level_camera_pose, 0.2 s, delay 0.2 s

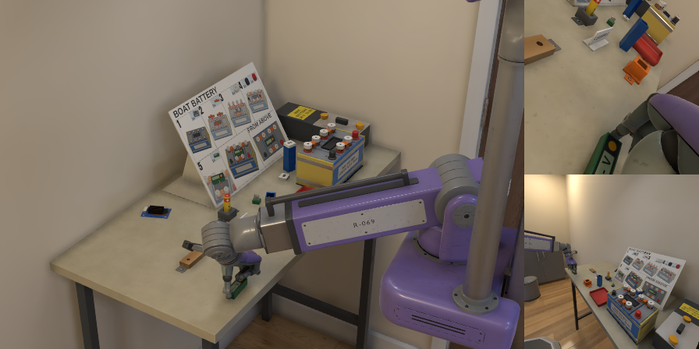R -54 1224 1577, 0 100 0, 46 0 89, 40, tips 15 6 122, 15 85 123, 6 36 85, -8 31 77, -18 32 69. Base. Camera 1245, 0 50 86, 100 0 0
R486806644500600500546500589040t500500500i500500500m500500500r500500500l500500500 B500500500

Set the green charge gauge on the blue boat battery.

R486803644500600500546500589022t501516498i501486500m501498493r500499495l502499493
